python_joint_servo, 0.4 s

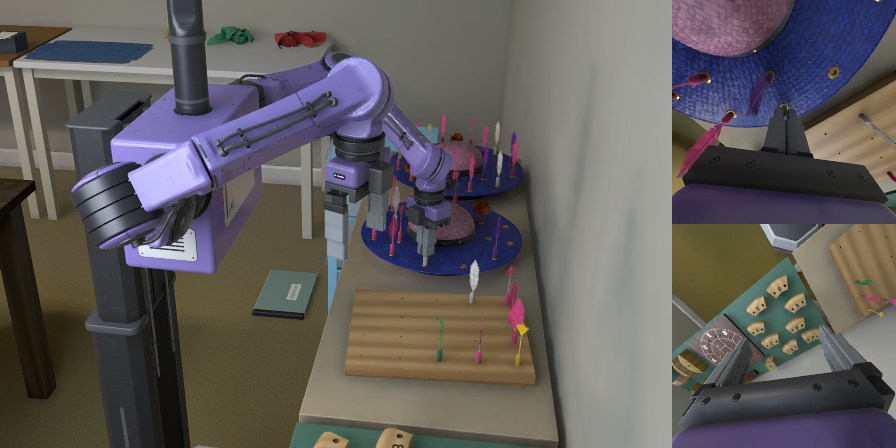R joints 163 65 46 108 73 134 -171, 403 -332 438, 0 0 -100, 39 92 0, 94. L joints 98 61 63 108 -70 -82 -63, 471 281 91, 0 0 -100, 74 -67 0, 6. Torso joints 756. Base. Camera 547 -1324 965, -15 88 -45, 98 17 0
right.servo_j([2.843, 1.133, 0.802, 1.885, 1.267, 2.340, -2.977])
right.gripper.move(0.094)
left.servo_j([1.707, 1.067, 1.092, 1.884, -1.213, -1.428, -1.092])
left.gripper.move(0.006)
torso.move(0.756)
base.move(0.000, 0.000, 0.000)

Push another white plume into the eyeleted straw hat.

right.servo_j([2.845, 1.134, 0.802, 1.886, 1.267, 2.341, -2.977])
left.servo_j([1.710, 1.068, 1.092, 1.884, -1.208, -1.431, -1.092])
left.gripper.move(0.022)
